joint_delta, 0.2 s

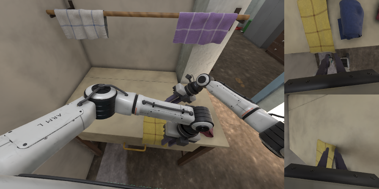R joints 54 29 -60 64 90 -70 -159, 554 -101 812, 0 57 -82, -1 -82 -57, 24. L joints 70 -15 -99 77 73 -95 93, 325 -95 813, 0 23 -97, -1 -97 -23, 24. Torso joints 392. Base. Head 6 49. Camera 148 8 1359, 66 7 -75, 10 -100 0

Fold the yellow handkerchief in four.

R505508504511502491506503 L507494510500506489504503 B500500500
